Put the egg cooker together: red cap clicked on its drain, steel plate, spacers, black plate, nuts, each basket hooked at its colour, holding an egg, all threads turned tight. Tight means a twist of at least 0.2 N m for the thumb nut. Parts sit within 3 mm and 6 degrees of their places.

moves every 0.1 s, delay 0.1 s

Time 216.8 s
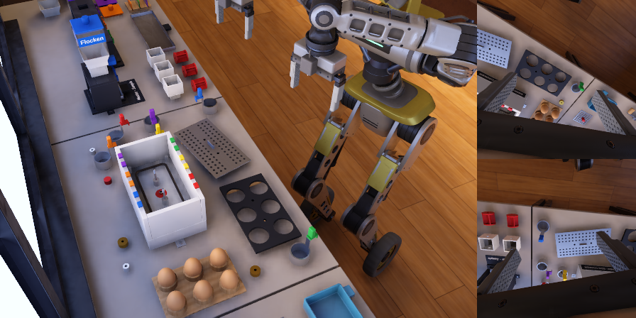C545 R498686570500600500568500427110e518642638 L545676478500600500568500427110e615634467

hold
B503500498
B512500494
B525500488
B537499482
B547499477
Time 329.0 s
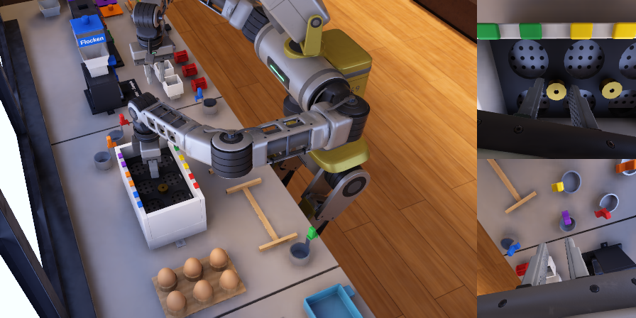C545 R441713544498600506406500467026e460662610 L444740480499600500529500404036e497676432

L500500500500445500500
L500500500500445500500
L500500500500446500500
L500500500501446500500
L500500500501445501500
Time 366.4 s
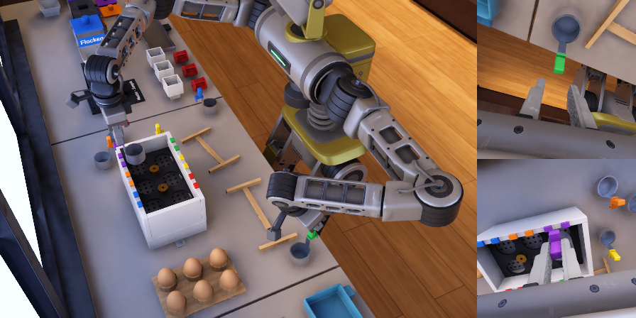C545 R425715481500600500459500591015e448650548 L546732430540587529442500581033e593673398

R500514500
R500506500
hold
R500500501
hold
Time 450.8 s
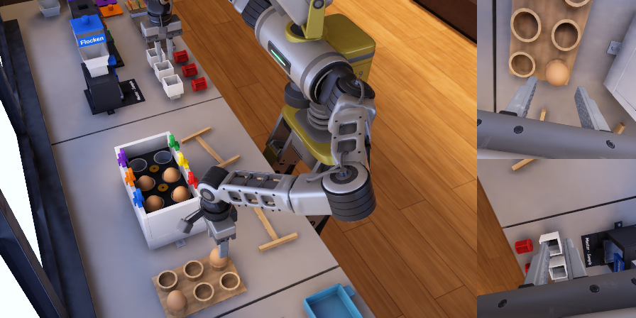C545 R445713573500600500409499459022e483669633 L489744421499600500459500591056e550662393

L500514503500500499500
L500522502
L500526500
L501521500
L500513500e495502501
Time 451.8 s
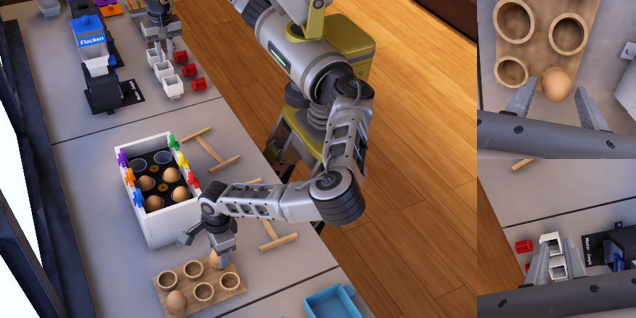C545 R445713573500600500409499459022e483669633 L489756422500600500459500591056e545666394

hold
L500499500500500500497
hold
L499500500500500500497
hold
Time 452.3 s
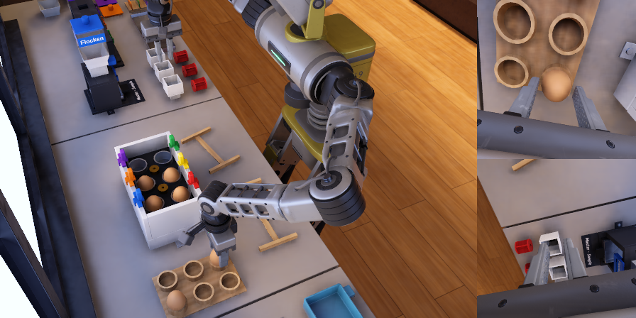C545 R445713573500600500409499459022e483669633 L489756422500600500459500591047e545666394

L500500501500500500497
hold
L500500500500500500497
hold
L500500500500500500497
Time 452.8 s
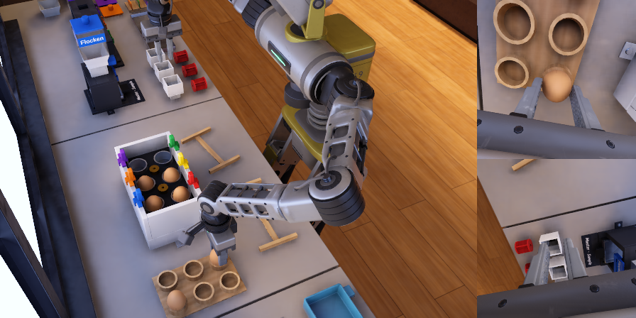C545 R445713573500600500409499459022e483669633 L489756422500600500459500591041e545666394

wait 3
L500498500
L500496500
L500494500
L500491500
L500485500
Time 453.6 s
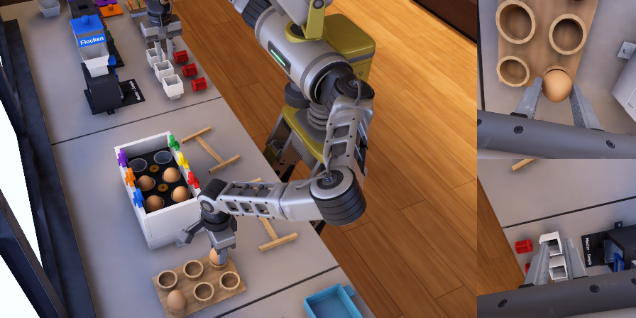C545 R445713573500600500409500459022e483669633 L489754422500600500459500591041e546666394

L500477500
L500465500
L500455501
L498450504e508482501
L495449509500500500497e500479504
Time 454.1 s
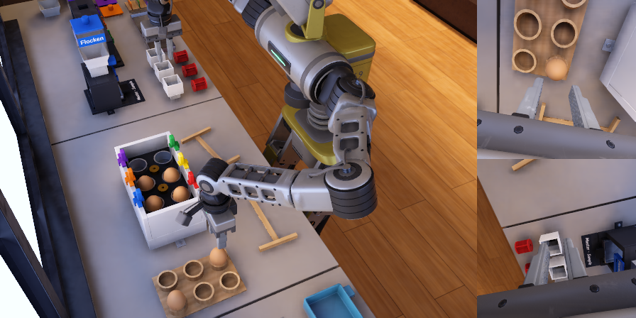C545 R445713573500600500409499459022e483669633 L488736422500600500459500591038e551661393

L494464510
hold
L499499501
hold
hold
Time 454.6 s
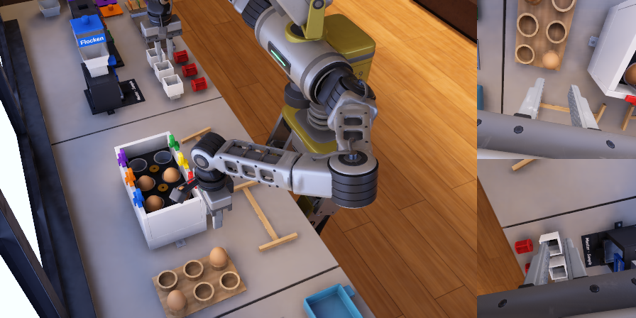C545 R445713573500600500409500459022e483669633 L487724425500600500459500591035e550654395

L501506498500500500505
L502513496500500500518
L503525493
L504533492
L503534494
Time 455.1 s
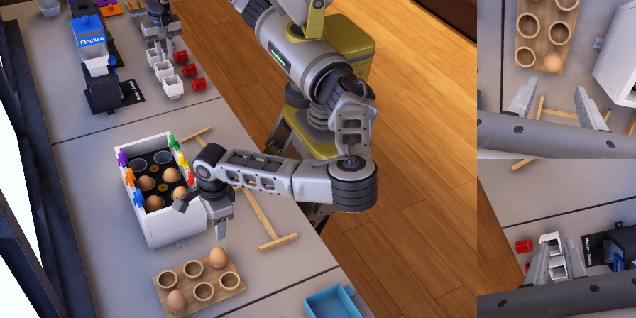C545 R445713573500600500409499459022e483669633 L488732423500600500459500591053e551657394

L501529497
L500521499
L500513500
hold
L500501500
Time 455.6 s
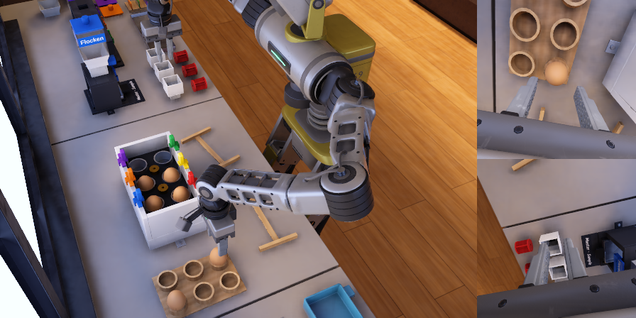C545 R445713573500600500409499459022e483669633 L488744422500600500459500591053e549662394

hold
hold
L500506501501500500500
L501514501
L501522500e493505501
L500526500
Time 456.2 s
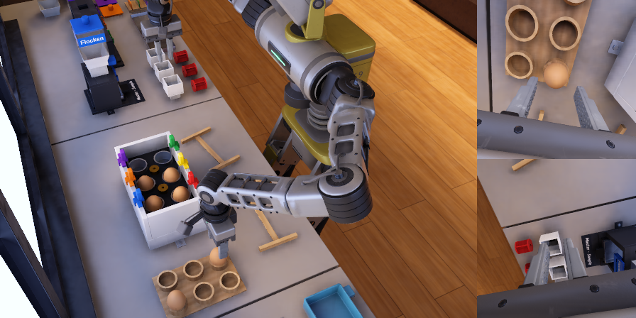C545 R445713573500600500409499459022e483669633 L488748422500600501459499591053e549664394

L500521500
L500514500
hold
hold
L500500500
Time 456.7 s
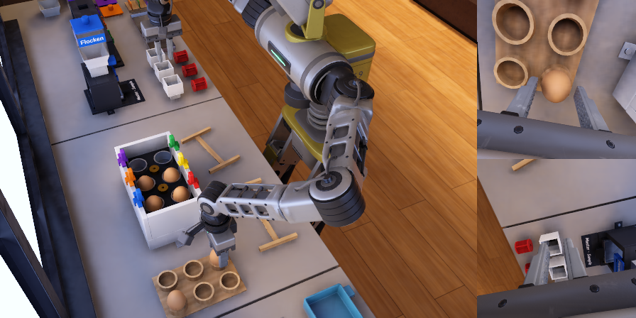C545 R445713573500600500409499459022e483669633 L488756422500600501459499591053e545667394

L500500500500500500497
hold
hold
L500500501500500500497
hold
L500500500500500500497
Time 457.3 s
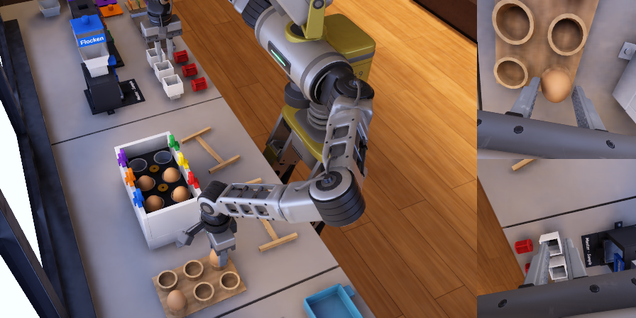C545 R445713573500600500409500459022e483669633 L488756422500600501459500591047e545667394

hold
L500500500500500500497
hold
L500500500500500500497
hold
hold
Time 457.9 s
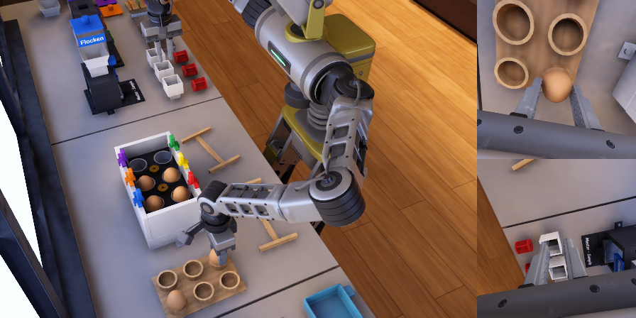C545 R445713573500600500409500459022e483669633 L488756422500600500459500591041e545667394

L500499500
L500498500
L500495500
L500492500
L500488500
L500482500
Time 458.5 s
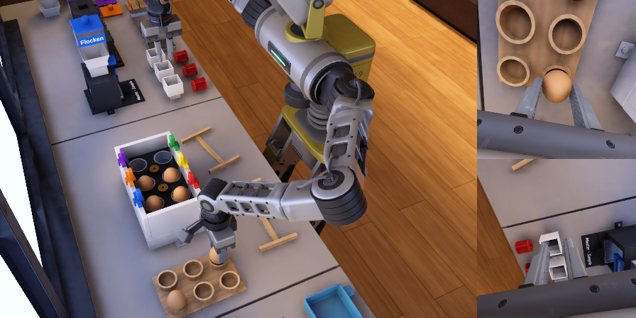C545 R445713573500600500409500459022e483669633 L488753422500600501459499591041e546666394

L500472500
L499459501
L497452505e507481501
L494450510e501478503
L490453517e492479505
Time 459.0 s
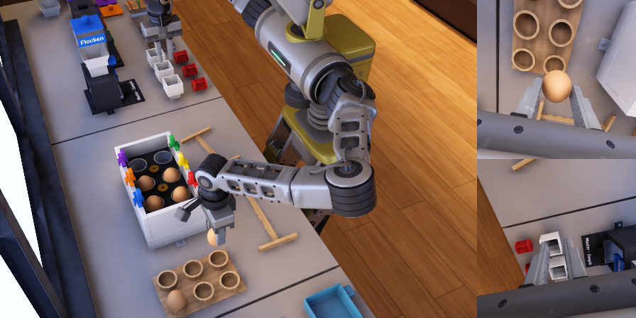C545 R445713573500600500409500459022e483669633 L488733424500600500459499591041e550660394

L485458525e482480508
L480466533e472480512
L477474539e465482516
L475482542e462484519
L473489544
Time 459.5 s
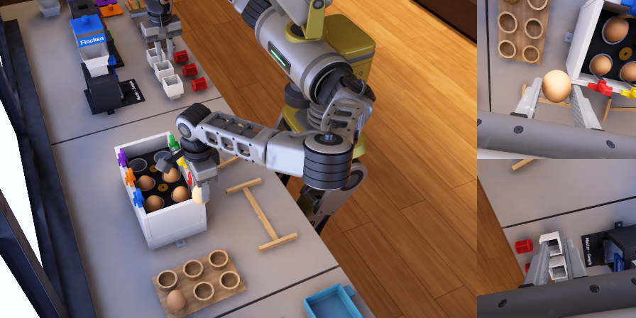C545 R445713573500600500409500459022e483669633 L478714441500600500459500591041e539649399

L473493545
L473495546
L473496546
L473496545
L473496545
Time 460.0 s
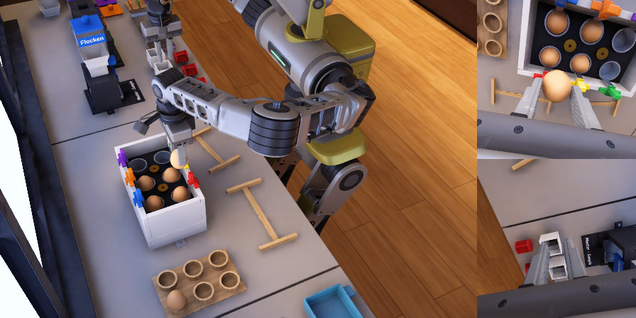C545 R445713573500600500409499459022e483669633 L463711466500600500459500591041e516644415

L473495545e470496540
L474498543
L477503538
L483515528
L490530517
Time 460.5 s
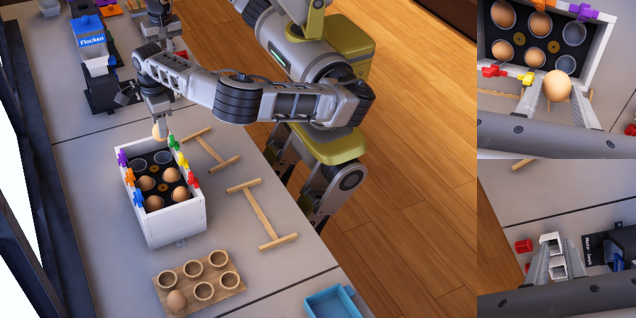C545 R445713573500600500409499459022e483669633 L450711488500600500459500591041e500644436

L495538508
L498538502
L499531500
L500521500
L501510500
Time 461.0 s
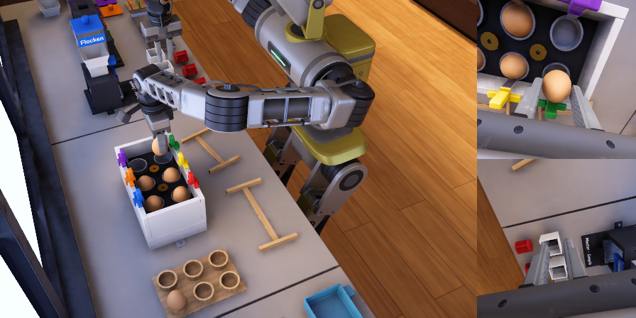C545 R445713573500600500409500459022e483669633 L448729492500600500459500591041e495654441

L500503500
hold
L500500500
hold
L501502500
L503505500
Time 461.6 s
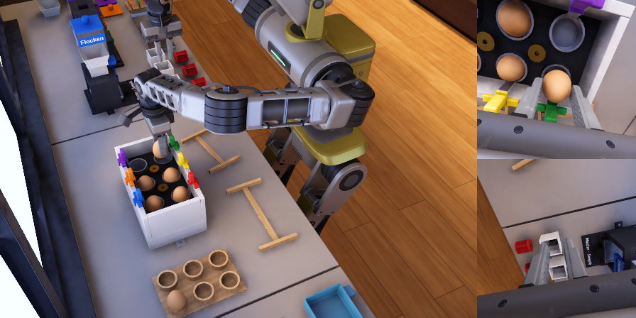C545 R445713573500600500409499459022e483669633 L448731492500600500459500591041e495655441

L503509500
L501511500
L500512501
L500511501
L500510500
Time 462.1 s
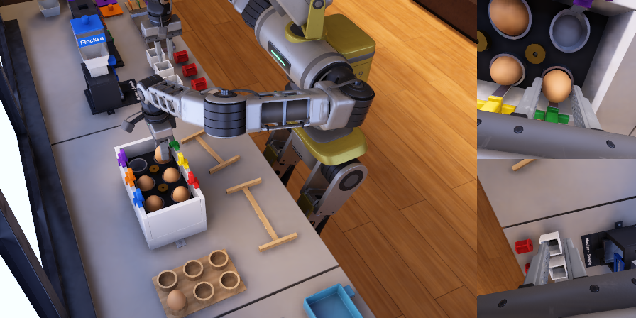C545 R445713573500600500409500459022e483669633 L448736492500600500459500591041e494658441

L500508499
L500505500
L500503500
L500502500500500500509
hold
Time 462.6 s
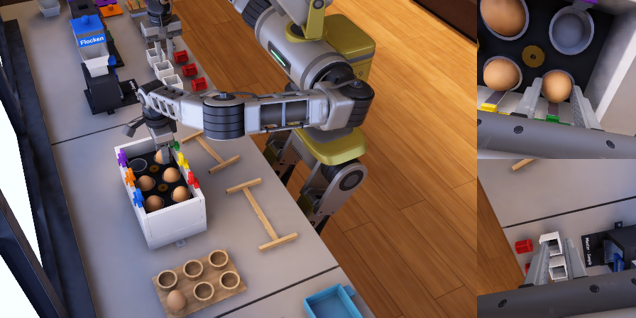C545 R445713573500600500409499459022e483669633 L448739492500600500459500591041e494660441

hold
hold
L500496500
L500489500
L500480498
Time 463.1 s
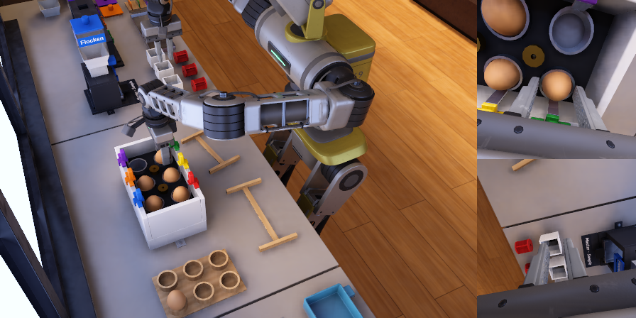C545 R445713573500600500409500459022e483669633 L448738492500600500459500591050e494660441

L501473494
L503475484
L505484471
L507494460
L508499452
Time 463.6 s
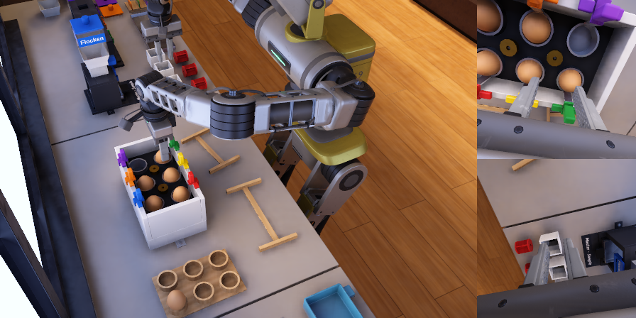C545 R445713573500600500409499459022e483669633 L450727482500600500459499591050e498653435

L508501449500500500500
L508501449
L508502449e524497473
L508501449e525500474
L508500449500500500503e525502476
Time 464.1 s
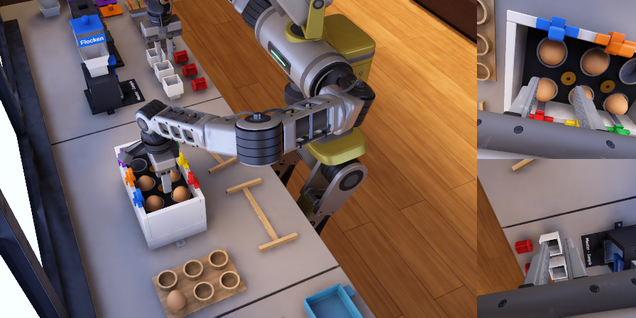C545 R445713573500600499409499459022e483669633 L454728455500600501459499591050e510653417

L509501449
L508501449
L508501449
L509502449
L509501449
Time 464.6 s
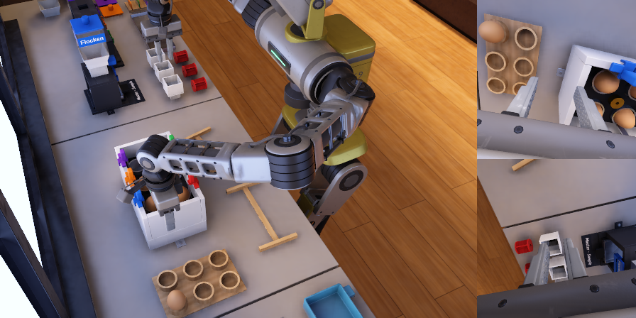C545 R445713573500600499409499459022e483670633 L459728427499600501459499591053e524655405

L508501449499500500500
L508502449
L508507452
L507516457e505508496
L504525468500500500503
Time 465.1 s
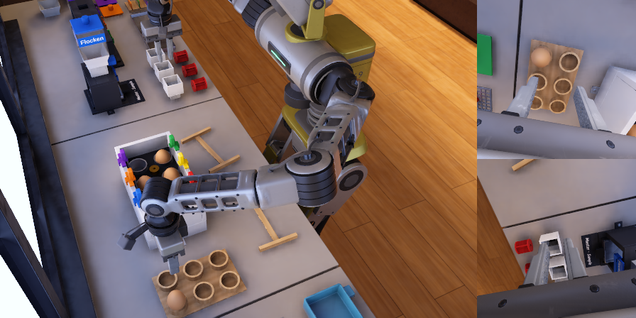C545 R445713573500600500409499459022e483670633 L463731399500600501459499591053e533659399

L502530481
L501527492
L500518497
L500510500
hold
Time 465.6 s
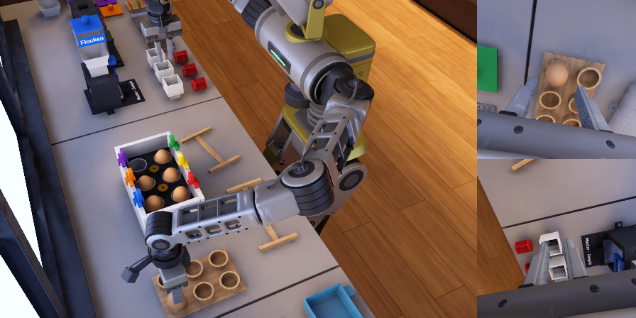C545 R445713573500600500409499459022e483669633 L464743392500600501459499591056e532665399

hold
hold
L501506500499500500500
L502513501
L501521502
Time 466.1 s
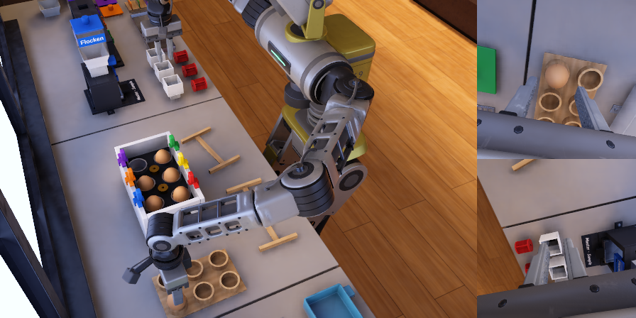C545 R445713573500600500409499459022e483669633 L465746392500600500459500591056e532666399

L500524501
L500521500
L500513500
L500505500
hold
